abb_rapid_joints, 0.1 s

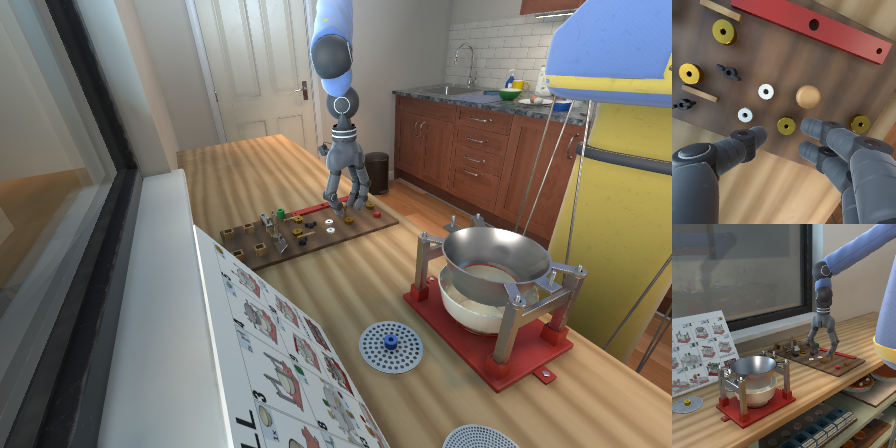R joints 92 59 -122 115 -61 -12 -50, 603 -393 72, 1 0 -100, -97 -23 0, 37, tips 0 -31 177, 15 29 178, -15 29 178. Torso joints 920. Base. Camera 1030 261 455, -44 -75 -49, -84 54 -6
MoveAbsJ [92.4,58.7,-122.5,114.9,-61.5,-11.8,-50.0], vmax, fine, tool0;
g_MoveTo 36.9;
Set_thumb [0.0,-30.7,176.7];
Set_index [15.2,28.7,178.0];
Set_middle [-15.2,28.8,178.1];
Set_torso [920.0];
Set_base [0.0,0.0,0.0];

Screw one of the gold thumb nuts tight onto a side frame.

MoveAbsJ [91.8,58.5,-122.5,114.6,-61.0,-12.1,-50.2], vmax, fine, tool0;
g_MoveTo 37.6;
Set_thumb [0.0,-31.1,176.2];
Set_index [15.2,29.5,177.6];
Set_middle [-15.2,29.4,177.7];
